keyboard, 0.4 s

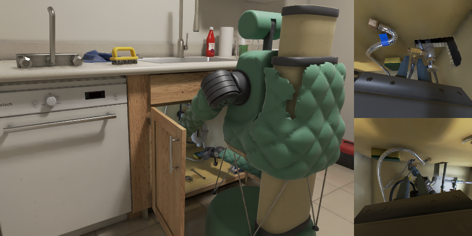R 187 814 1827, -59 38 72, -67 27 -69, 20. L 55 850 1983, 53 80 30, -28 -16 94, 22. Base. Camera 906, 0 28 96, 100 -1 0

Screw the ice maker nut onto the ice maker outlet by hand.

L> d1 i15 q16 l1 x1 B 0 0 -0.1
